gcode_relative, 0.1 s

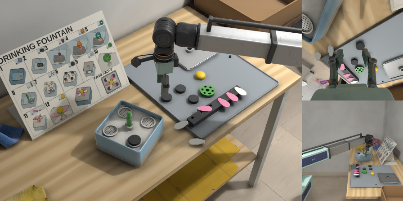R 624 -625 113, 0 0 -100, -49 -87 0, 53. Base. Camera 1320 125 1109, -45 -52 -72, -76 65 0

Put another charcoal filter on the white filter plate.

G91 G1 X-6.0 Y-2.7 Z-12.1 A0.0 B-0.3 C0.0 S55.7
